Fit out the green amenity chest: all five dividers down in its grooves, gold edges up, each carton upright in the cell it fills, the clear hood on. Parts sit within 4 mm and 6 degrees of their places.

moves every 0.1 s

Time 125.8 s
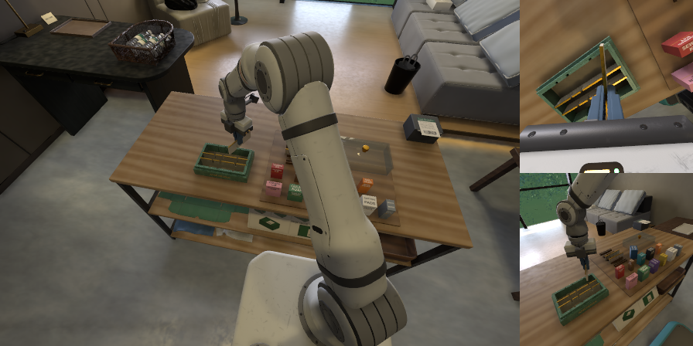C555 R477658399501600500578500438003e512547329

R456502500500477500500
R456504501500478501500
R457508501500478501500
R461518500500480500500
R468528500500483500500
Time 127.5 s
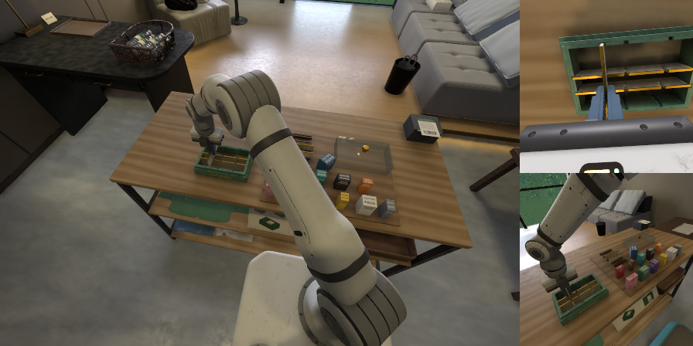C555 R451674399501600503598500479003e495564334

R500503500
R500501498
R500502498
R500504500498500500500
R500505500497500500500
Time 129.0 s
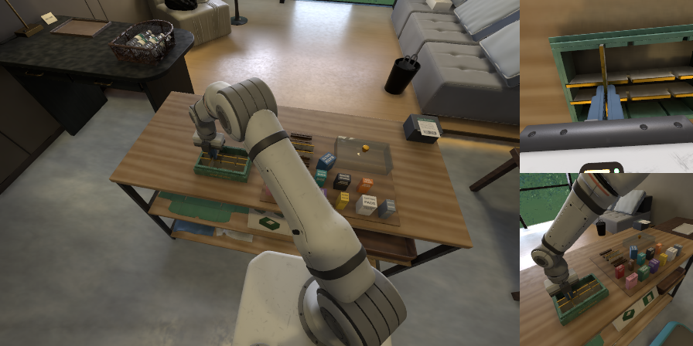C555 R451682399500600500598500479003e494569336

R501505500
R500505500
R500505500
R500505500
R500504500
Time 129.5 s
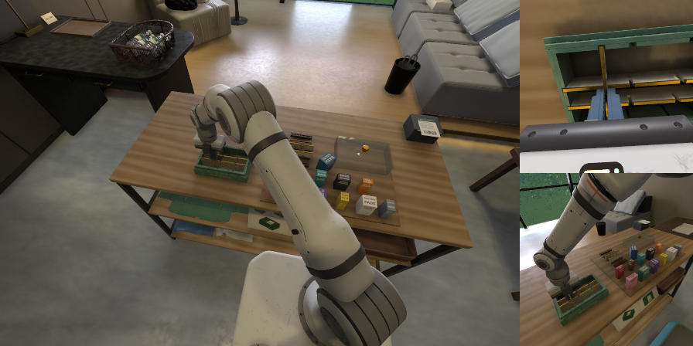C555 R451685399500600500598500479003e494571337

hold
hold
R500500499500500500515
hold
hold
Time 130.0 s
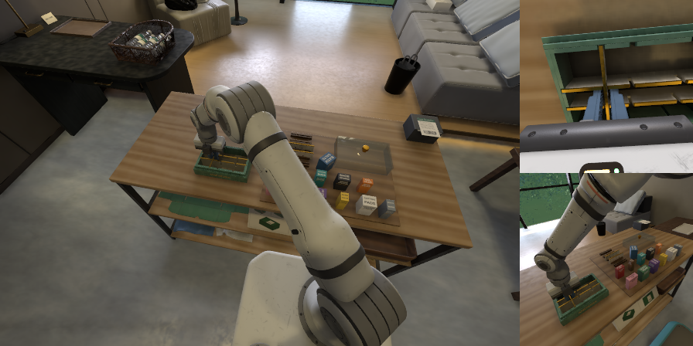C555 R451686399500600500598500479011e493571337

hold
R500498500
R500489500
R500477500
R501462500
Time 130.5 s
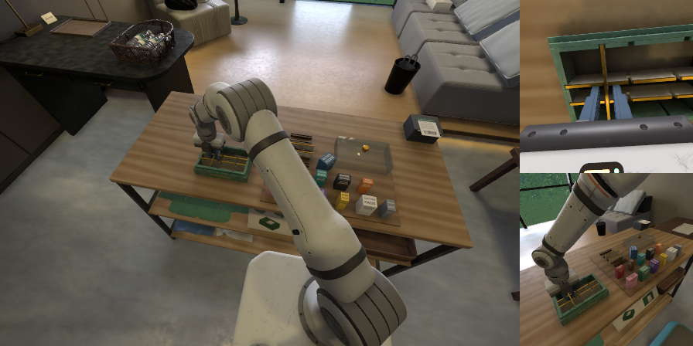C555 R451681399500600501598500479018e494568336

R505455500499498500500
R520461502499490500500
R536473503500482499500
R544485504500479500500
R546493504500478500500
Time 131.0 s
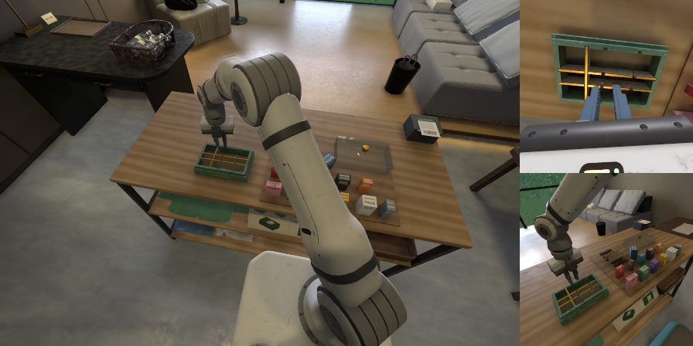C555 R464663400500600500600500502018e504555332

R546498504500477500500
R546499504500477499500
R546500504500478499500
R546500504500478500500
R546500504500477500500
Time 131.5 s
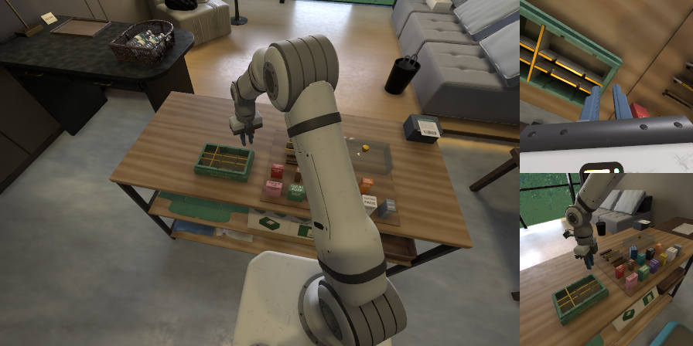C555 R487663403500600500592500539018e517549333

R546500504500477500500
R546500504500477499500
R546500504500477499500
R545500504500477500500
R545501504500477500500
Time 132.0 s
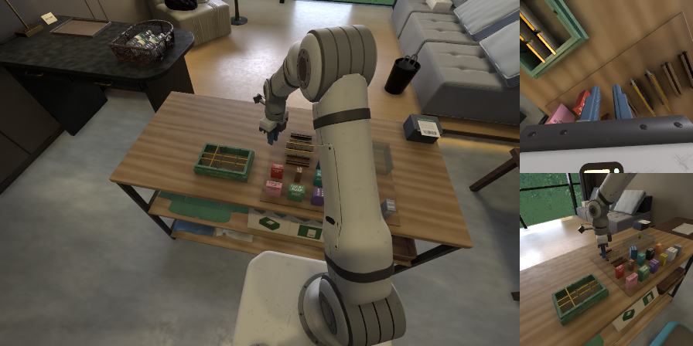C555 R515663405500600500564500577018e530546334

R546504504500478500500
R546507504500478500500
R545514504500478499500
R542520503501479499500
R529523502501485500500
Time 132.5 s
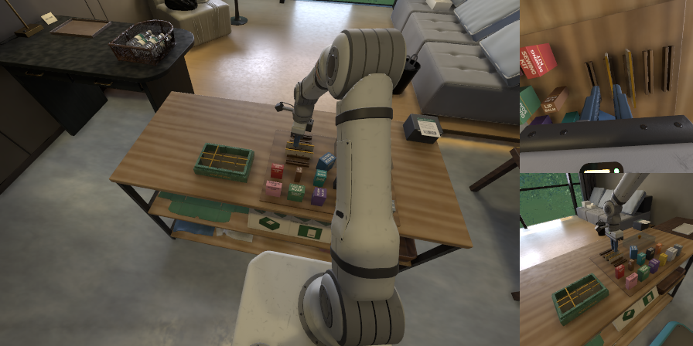C555 R539669408500600500528500596018e542549337

R515523501500492500500
R505514501
R501505500
hold
hold
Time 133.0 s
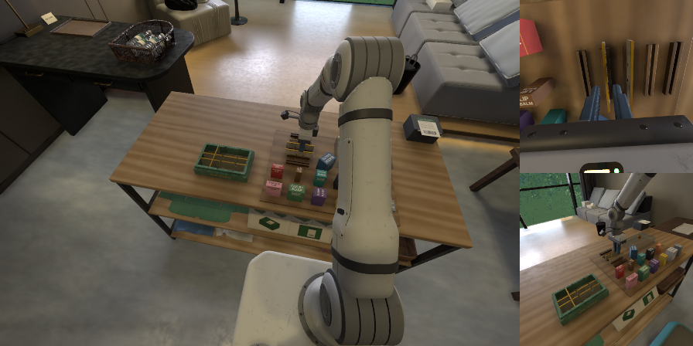C555 R543676408500600500521500598018e544552341

hold
hold
R500505500
R500512500
R500518500
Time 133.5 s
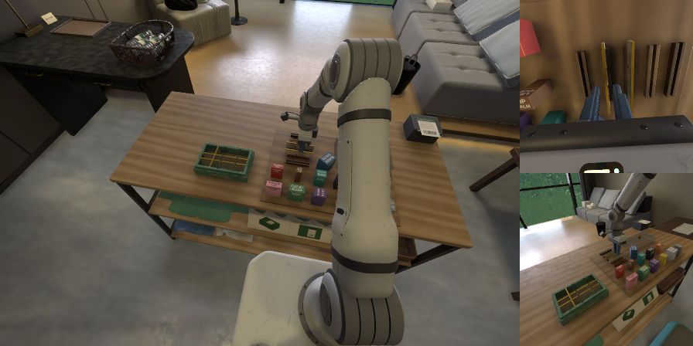C555 R543678408500600500521500598018e544554342

R500519500
R500516500
R500511500
R500505500
hold
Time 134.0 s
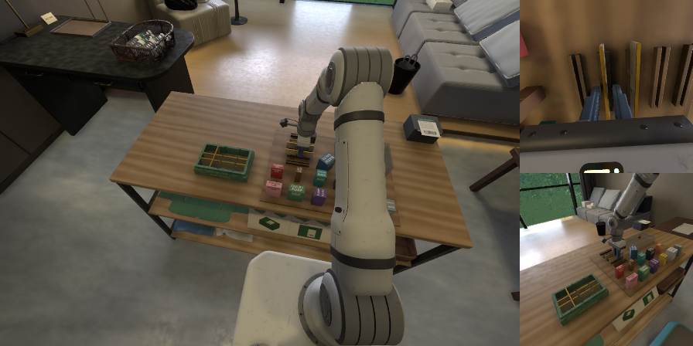C555 R543685408500600500521500598018e544558345

hold
R500500500500500500482
hold
hold
hold
hold
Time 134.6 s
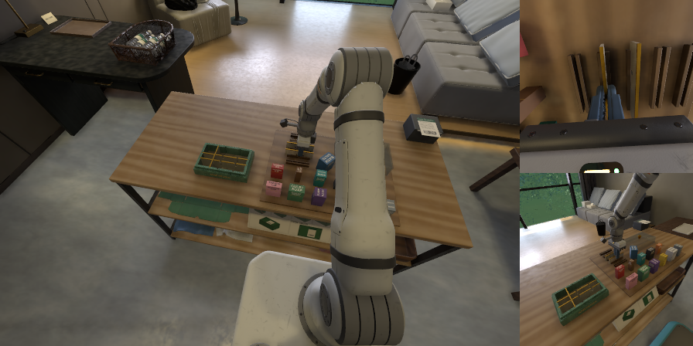C555 R543686408500600500521500598004e544558345

hold
hold
hold
R500491499
R498481499
R492469499500503500500
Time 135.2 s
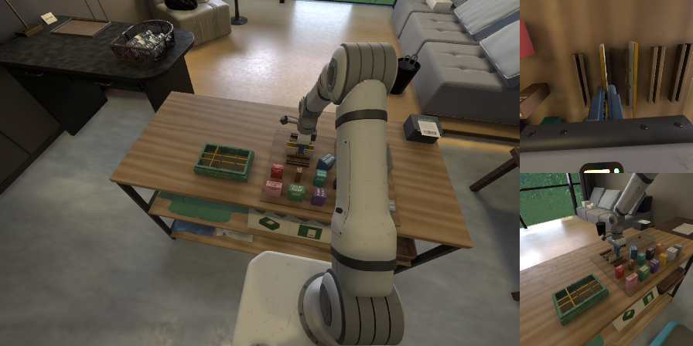C555 R543682408500600500521500598003e544556343

R484462498500508500500
R472465497500516500500
R461473495500522500500
R455482495499524500500
R454487495499525500500
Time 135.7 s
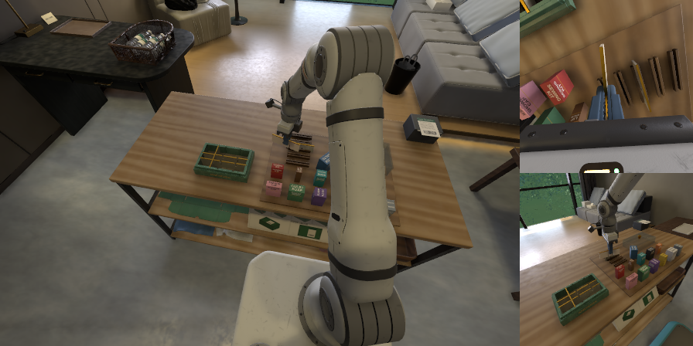C555 R526666406501600500550500587003e535547335

R454492494500525500500
R453495494500525501500
R453497494500525501500
R454499495500526500500
R454500495500526500500
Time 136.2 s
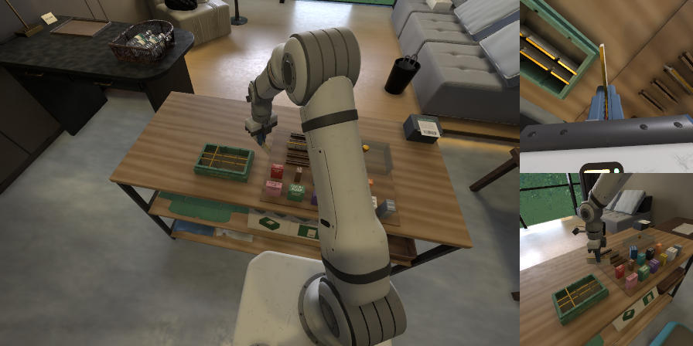C555 R501663403501600500584499554003e522547333

R454500494500525500500
R454499495500525501500
R453500494500525501500
R453501494500525500500
R454503495500525500500
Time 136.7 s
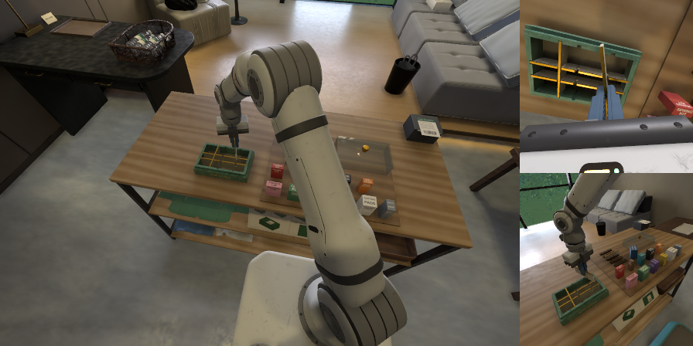C555 R473664399501600500600499505003e509551331

R457509495500524500500
R461516495500522501500
R476521497500514501500
R492521499
R500513500
